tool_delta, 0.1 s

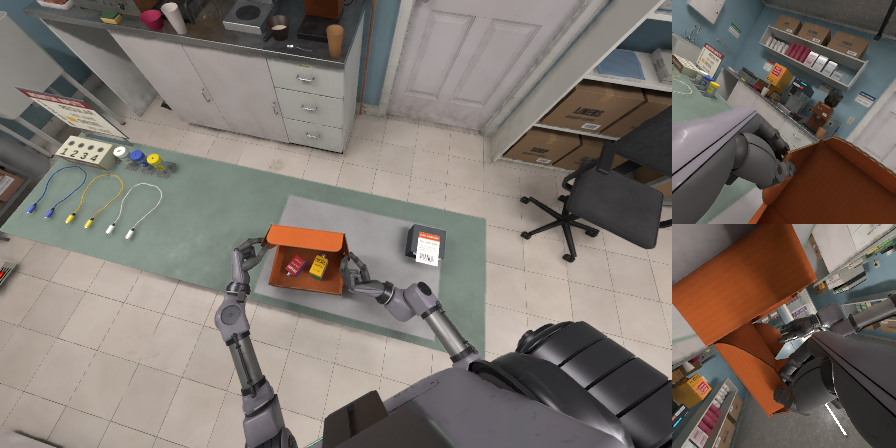R 39 680 155, -36 -35 87, -93 14 -33, 0, tips 14 38 124, 21 52 125, 5 50 125, -12 43 56, -28 40 51. L -223 675 197, 66 27 70, 68 17 -71, 0, tips 16 -40 124, 21 -55 125, 5 -52 124, -12 -43 56, -28 -40 51. Base. Camera 869, 0 93 36, 100 0 0

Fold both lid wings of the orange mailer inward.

R500517505500495501500t500499500i500501500m500499499r500499501l500499501 L503516506499504500500t499500500i500501500m500498501r500500500l500501501 B500500500
